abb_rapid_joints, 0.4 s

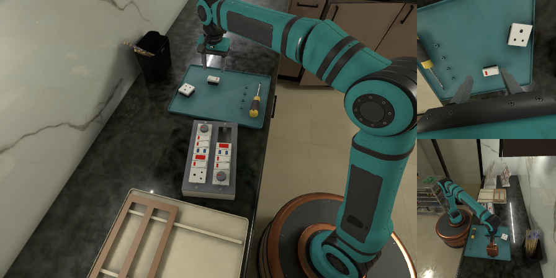R joints 50 17 82 0 81 51, 553 -588 111, 0 0 -100, 98 -20 0, 62. Base. Camera 513 157 692, 6 -57 -82, -100 -6 -3
MoveAbsJ [50.1,16.7,82.5,0.1,80.7,51.4], vmax, fine, tool0;
g_MoveTo 61.8;
Set_base [0.0,0.0,0.0];

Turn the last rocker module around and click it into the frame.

MoveAbsJ [51.1,19.4,81.8,0.1,78.8,50.8], vmax, fine, tool0;
Set_base [-0.1,-0.1,0.0];
